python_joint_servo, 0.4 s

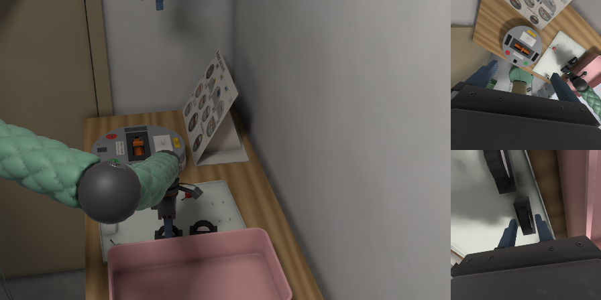R joints 89 64 -118 118 75 -65 85, 617 -356 836, 0 0 -100, -46 -89 0, 38. L joints 113 32 -93 92 110 -98 61, 796 85 1348, 0 0 -100, 0 -100 0, 110. Torso joints 742. Camera 51 -1668 1921, 43 75 -50, 87 -50 0
right.servo_j([1.550, 1.119, -2.052, 2.063, 1.304, -1.134, 1.486])
right.gripper.move(0.038)
left.servo_j([1.975, 0.561, -1.625, 1.604, 1.911, -1.716, 1.058])
left.gripper.move(0.110)
torso.move(0.742)

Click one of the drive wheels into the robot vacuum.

right.servo_j([1.548, 1.120, -2.050, 2.062, 1.306, -1.134, 1.493])
right.gripper.move(0.000)
